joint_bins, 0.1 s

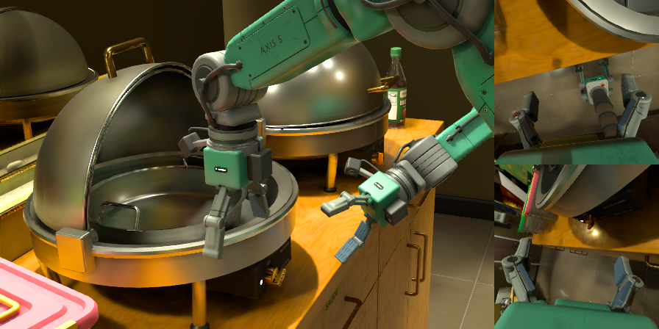R joints 85 55 82 126 -143 -24 121, 504 -103 114, 53 74 -42, 2 -50 -87, 116. L joints 145 -6 19 83 -7 -62 22, 548 127 212, 0 0 -100, 0 -100 0, 116. Torso joints 281. Camera 135 856 619, 45 -83 -34, -89 -46 -4

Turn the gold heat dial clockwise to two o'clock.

127 128 130 128 126 127 130 255 128 128 128 128 128 128 128 255 128
